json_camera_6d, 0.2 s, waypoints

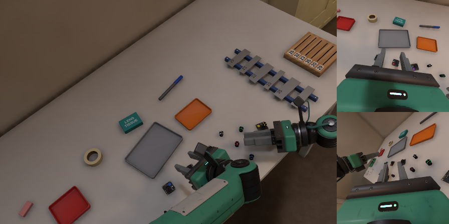R 228 77 858, -95 12 30, 24 -35 90, 27. L 48 136 817, -54 -6 84, 69 -61 40, 43. Camera 870, -13 -55 -82
{"right": {"position": [0.228, 0.077, 0.858], "rotation": [-0.212, -0.929, -0.304, 0.242, -0.351, 0.905], "gripper": 0.027}, "left": {"position": [0.048, 0.136, 0.817], "rotation": [-0.488, -0.793, -0.364, 0.689, -0.606, 0.398], "gripper": 0.043}}

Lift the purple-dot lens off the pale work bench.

{"right": {"position": [0.193, 0.116, 0.853], "rotation": [-0.516, -0.580, -0.631, -0.174, -0.650, 0.740], "gripper": 0.026}, "left": {"position": [0.020, 0.161, 0.815], "rotation": [-0.515, -0.647, -0.563, 0.486, -0.761, 0.430], "gripper": 0.043}}
